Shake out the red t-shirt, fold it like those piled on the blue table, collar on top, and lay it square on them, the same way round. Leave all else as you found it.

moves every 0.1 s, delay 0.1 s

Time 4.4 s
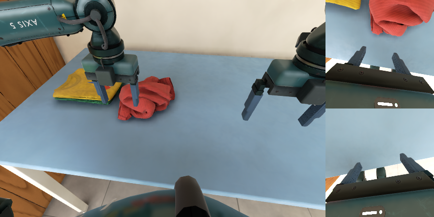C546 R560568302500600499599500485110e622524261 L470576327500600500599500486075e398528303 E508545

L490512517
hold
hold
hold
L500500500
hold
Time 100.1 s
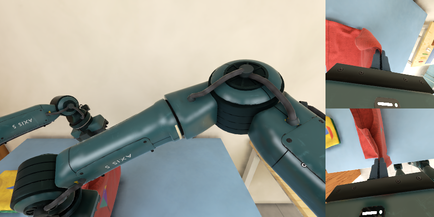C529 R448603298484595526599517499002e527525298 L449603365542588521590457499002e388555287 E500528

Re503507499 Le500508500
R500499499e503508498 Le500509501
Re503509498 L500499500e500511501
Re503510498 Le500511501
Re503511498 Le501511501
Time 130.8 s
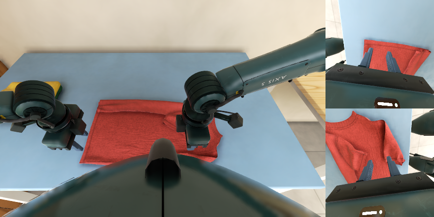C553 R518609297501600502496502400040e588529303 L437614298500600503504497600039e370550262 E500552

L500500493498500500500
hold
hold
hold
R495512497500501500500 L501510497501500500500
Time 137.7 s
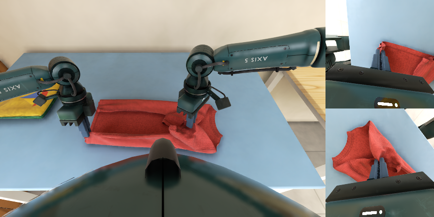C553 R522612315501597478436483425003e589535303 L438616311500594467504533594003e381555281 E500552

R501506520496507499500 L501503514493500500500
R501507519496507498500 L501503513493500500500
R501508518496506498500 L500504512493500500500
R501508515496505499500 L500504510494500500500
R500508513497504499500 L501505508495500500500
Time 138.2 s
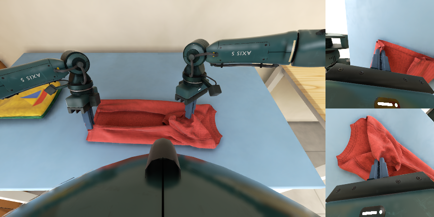C553 R523616326500595470426479436003e583539306 L438618318500589455504545589003e389557288 E500552

R500509512497503499500 L501506507495500500500
R500510510497503499500 L500507507496500500500
R500511510498503499500 L500509506496500500500
R500512508498503499500 L500510505495500500500
R500510506498502499500 L500507504
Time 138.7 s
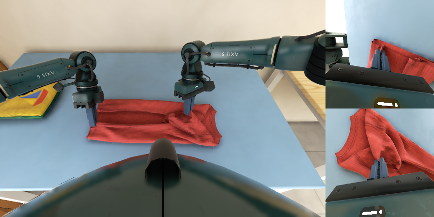C553 R523620331500594465423477441003e579543307 L439621322500586448504552586003e393559292 E500552

L500503502499500500500
hold
hold
hold
hold
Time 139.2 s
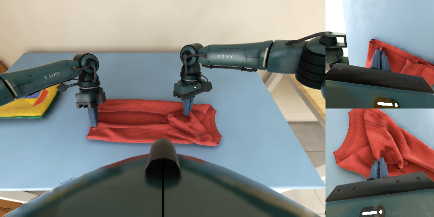C553 R523623333500593463421477442003e576545308 L439623323500584446504554584003e395560293 E500552

R500500500
hold
R500500500499501500500
hold
R500500500500500500500
hold
R500500500
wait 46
R501503502 L500502501
R501505503500500500510 L500504503500500500510
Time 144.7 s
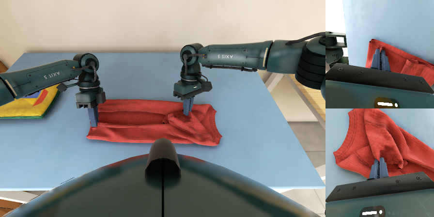C553 R523623333500593463421477443003e576545308 L439623323500584446504554584003e395560293 E500552

R500503502500500500509 L500503503500500500509
R500500502500500500522 L500500502500500500519
R500498501 L500498502
R500497501500500500514 L500497503500500500514
R500494502501501499500 L500494505502501500500
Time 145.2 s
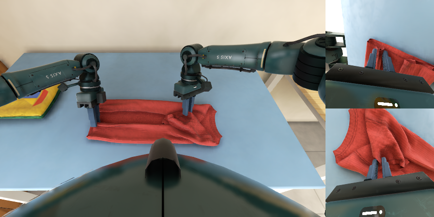C553 R523624334500593462421477443013e576546308 L439623325500584446504554584026e396560294 E500552

R500491504503503499516 L500491508504502499500
R500487505503503499500 L500487511505502499500
R500484507503503499503 L501485513505502499503
R500483508503503499500 L501484512505502499500
R500483508503503499500 L501484509506503499500
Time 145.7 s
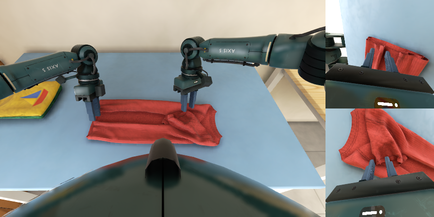C553 R523617337500594467418481446030e577541308 L439617330500588453508547588030e396556295 E500552

R499484509504507498500e499486500 L501485505507507498500e496495499
R498486511504511497505 L503486502508511496505e491491495
R497487513504513497500 L504487500509513495500
R496487514504513497500 L506487500509513495500
R494487516505513497500 L508487501508513496500
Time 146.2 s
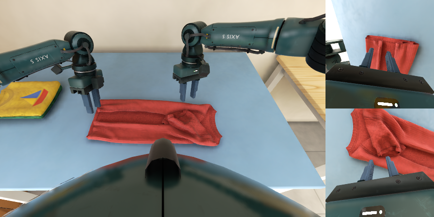C553 R522610342500596473410488458035e576536308 L440610332499594465524534591035e392553293 E500552

R493488518505513497505 L509488501508513496505
R493488520505513497500 L510488501509513496500
R492488518504512497500 L510489500508513496500
R495493511502508498500 L507493500505508497500
hold
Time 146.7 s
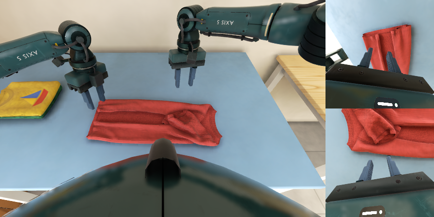C553 R519603352500598482402496481040e569532309 L445603332499598481548517586040e390550291 E500552

hold
hold
R503506493502494501500
R505512486504488501497
R506515483505486501500
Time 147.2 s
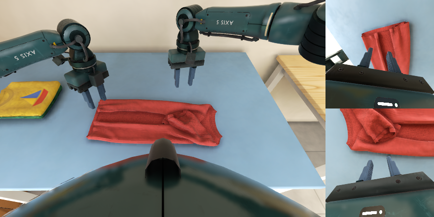C553 R519605350501599485403497474040e573532309 L446602332500598483550515585040e389550291 E500552

R506514483505486501500
R506514484504487501500
R506514484504487501500
R505515483504486501500
R506515483504487501497
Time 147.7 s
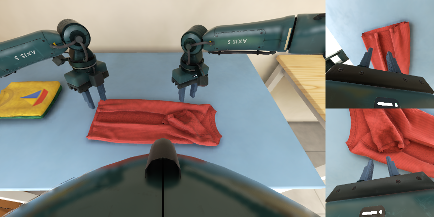C553 R522612341501600494412498452037e580532307 L446602332500598483550515585040e389550291 E500552

R506514484504487501500
R505513485504487501500
R503508490502492501500
hold
hold
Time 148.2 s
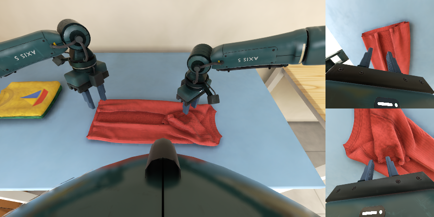C553 R524618334500600500424500436034e587534304 L446602332500598483550515585040e389550291 E500552

hold
R500506500
R501512500
R501514500
R501513500
R501513499e498504501
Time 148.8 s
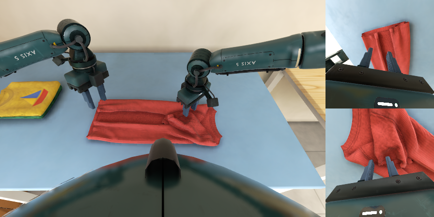C553 R525623334500600500423500436034e586537304 L446602332500598483550515585040e389550291 E500552

R501512499e498503501
R500507500
R500502500
hold
R500500500500500500494
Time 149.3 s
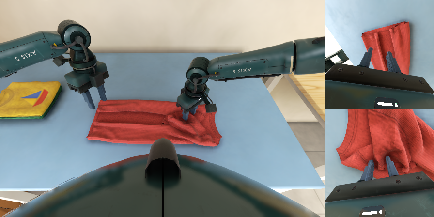C553 R525627334500600500423500436034e586539305 L446603332500598483550515585040e389550291 E500552

hold
hold
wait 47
R500500500500500500492
hold
hold
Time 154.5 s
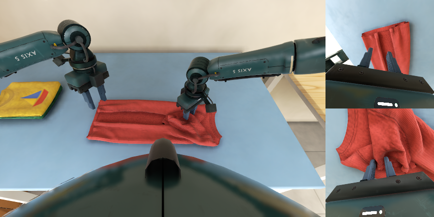C553 R525627334500600500423500436021e586539305 L446603332500598483550515585040e389550291 E500552

hold
R500500500500500500494
hold
hold
hold
R501500501500500500493
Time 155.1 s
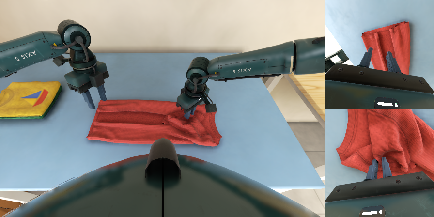C553 R525627334500600500423500436014e586539305 L446603332500598483550515585040e389550291 E500552

R501500501500500500493
hold
R500500500500500500495
hold
hold
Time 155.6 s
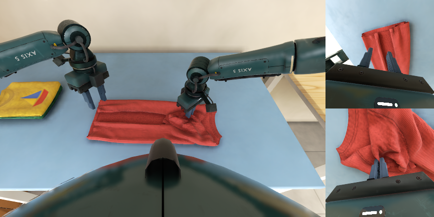C553 R525627334500600500423500436003e586539305 L446603332500598483550515585040e389550291 E500552

hold
hold
R500500500
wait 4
R502496501498502500500
R503492503496504501500
R504492504494505501500
R504494503494505501500
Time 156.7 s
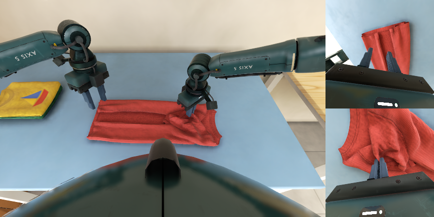C553 R526625335499600496421497439003e586538304 L446603332500598483550515585040e389550291 E500552

R504497503494505500500
R504499504494506500500
R504500504494507500500
R505500504494507500500
R506501505494506500500
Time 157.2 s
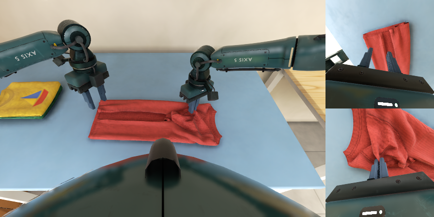C553 R528624337498599485415490448003e586540305 L446603332500598483550515585040e389550291 E500552

R506501505494506500500
R506501505494507500500
R506501504494506500500
R503501503496504500500
R501500501
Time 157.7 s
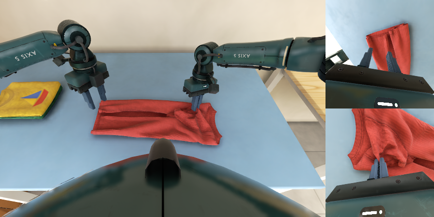C553 R532624339495596473409484461003e584543305 L446603332500598483550515585040e389550291 E500552

hold
hold
hold
R500499499500499500500
R497493496501494503500
R495486493502490507500
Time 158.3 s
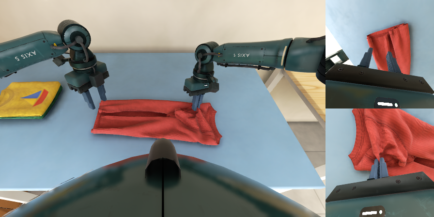C553 R532624339495596473409484461003e584543305 L446603332500598483550515585040e389550291 E500552

R494483491503488509500
R494483489503487509500
R495484488502487509500
R495485487502488509500
R495486487502488509500
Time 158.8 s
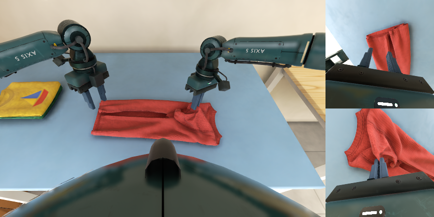C553 R529616334486596476424474441003e592539302 L446603332500598483550515585040e389550291 E500552

R496486486503487508500
R496487485504487508500
R496487483505487509500
R497487482505486509500
R497487481505486509500e516495488
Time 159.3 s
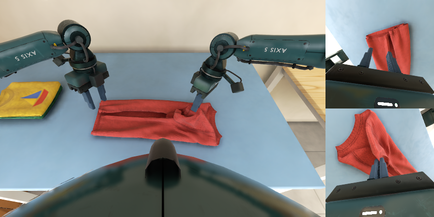C553 R526608326476595478445468423003e600538297 L446603332500598483550515585040e389550291 E500552

R496488479505487509500
R497489478506487509500
R498490478506486509500
R498492478505486509500
R498494479505487508500
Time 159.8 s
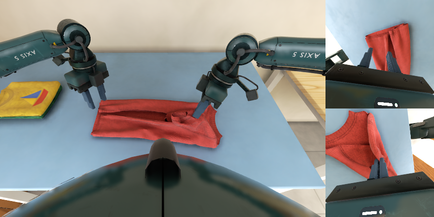C553 R524600313463591482476472407003e610537288 L446602332500598483550515585040e389550291 E500552

R499496479505488508500
R500499480502491506500
R500502481498496502500
R500503482496498500500
R500504481496498500500
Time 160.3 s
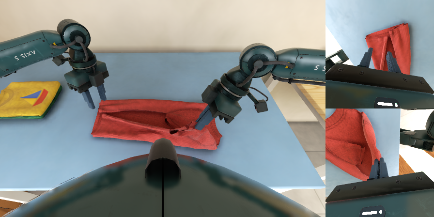C553 R524599303457588479493474404003e615539284 L446602332500598483550515585040e389550291 E500552

R500506481496498501500
R500507483496498501500
R500505490
hold
R500500500
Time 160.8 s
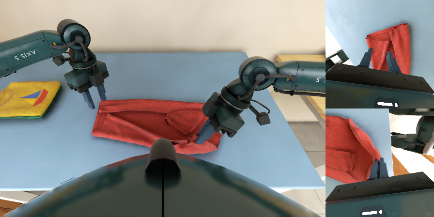C553 R524602294457586472497468405003e616541282 L446602332500598483550515585040e389550291 E500552

hold
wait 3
L501503500500500500496
L504515502503498500500
L508528504506496501496
L509532504508495501500
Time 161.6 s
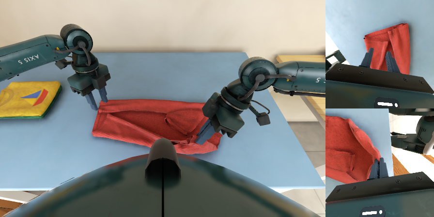C553 R524602294457586472497468405003e616541282 L448609333500599487547512587033e390552291 E500552

L509529504508495500497
L507525503508495500500
L505521502508495501500
L502518500
L501516500501499500500
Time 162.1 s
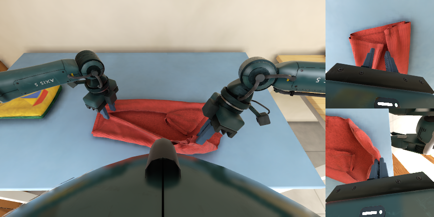C553 R524602294457586472497468405003e616541282 L451622334500600500540500592030e390558290 E500552

L500513500
L500509500
L500505500
hold
hold
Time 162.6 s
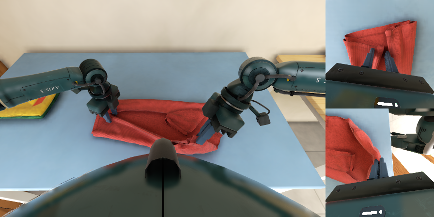C553 R524602294457586472497468405003e616541282 L451627334500600500539500592030e391560290 E500552

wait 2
L499500499500500500494
L499500499500500500490
L499500498
L499501498500500500494
hold
L500500498500500500493
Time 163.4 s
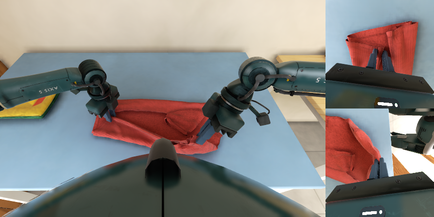C553 R524602294457586472497468405003e616541282 L451627333500600500539500592014e390560289 E500552

L499500497500500500493
L499500497
L499500498500500500495
hold
hold
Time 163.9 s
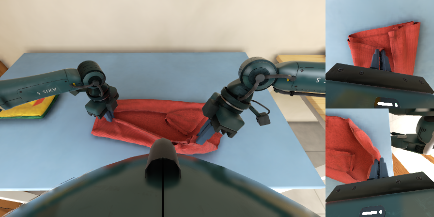C553 R524602294457586472497468405003e616541282 L450627332500600500539500592003e390560288 E500552

hold
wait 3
L499494496500498500500
L497487493500496500500
L497485491500496500500
L497487491500496500500
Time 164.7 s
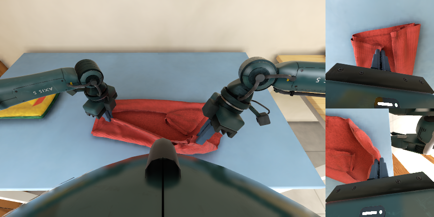C553 R524602294457586472497468405003e616541282 L449623330500600500536500593002e387558287 E500552

L496488490500495500500
L497489489500495500500
L496491488501495500500
L495492487503494499500
L495492486503493499500
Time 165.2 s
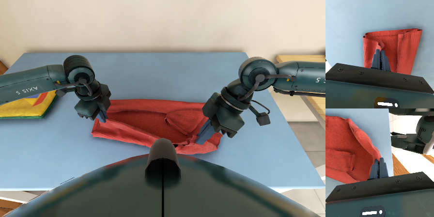C553 R524602294457586472497468405003e616541282 L447617324500600501527499596002e382556282 E500552

L495493485503494500500
L495494485503494500500
L495495484503494500500
L495496484502494500500
L496498483502494500500
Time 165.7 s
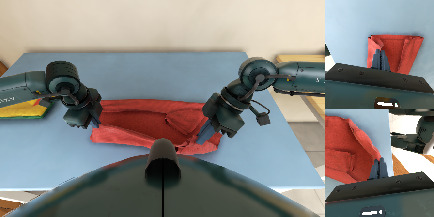C553 R524602294457586472497468405003e616541282 L444614315500600507515493599002e377554275 E500552

L497500483503494500500
L497501484504495499500
L497503484503496499500
L498504484503496500500
L499503490502497500500
